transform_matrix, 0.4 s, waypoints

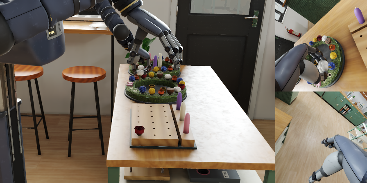R 500 -268 411, 0 0 -100, 100 0 0, 96, tips 15 -12 123, 21 106 124, 4 106 125, -13 107 122, -28 104 102. L 354 435 166, -10 18 -98, -87 -49 0, 31, tips 15 -23 124, 24 -69 125, 6 -70 125, -10 -43 56, -22 -42 51. Base. Camera 603 -1109 640, -15 93 -34, 98 18 3
right matrix: 0.000 1.000 0.000 0.500 1.000 0.000 0.000 -0.268 0.000 0.000 -1.000 0.411; gripper: 0.096; thumb: 0.015 -0.012 0.123; index: 0.021 0.106 0.124; middle: 0.004 0.106 0.125; ring: -0.013 0.107 0.122; little: -0.028 0.104 0.102
left matrix: 0.476 -0.874 -0.100 0.354 -0.856 -0.486 0.177 0.435 -0.204 0.001 -0.979 0.166; gripper: 0.031; thumb: 0.015 -0.023 0.124; index: 0.024 -0.069 0.125; middle: 0.006 -0.070 0.125; ring: -0.010 -0.043 0.056; little: -0.022 -0.042 0.051
base: 0.000 0.000 0.000

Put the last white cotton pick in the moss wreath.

right matrix: 0.000 1.000 0.000 0.500 1.000 0.000 -0.001 -0.268 -0.001 0.000 -1.000 0.410
left matrix: 0.556 -0.822 -0.119 0.326 -0.805 -0.569 0.169 0.494 -0.207 0.002 -0.978 0.121; gripper: 0.016; thumb: 0.016 -0.031 0.123; index: 0.023 -0.063 0.124; middle: 0.006 -0.067 0.124; ring: -0.010 -0.044 0.055; little: -0.021 -0.041 0.051
